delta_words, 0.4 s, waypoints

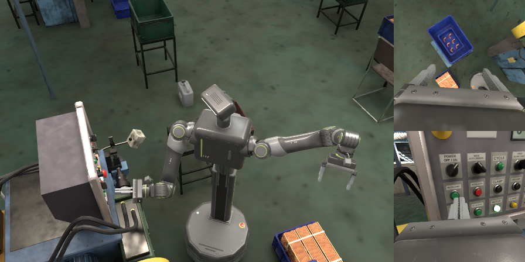R -388 1512 978, -99 -13 -11, -11 0 99, 2. L 591 1326 902, -15 90 -40, -94 -1 35, 110. Camera 2949, 0 74 67, 100 0 0

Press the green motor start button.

R right 59 up 1 away 20 tipaway 0 open 69 L right 4 down 1 away 2 tipaway 0
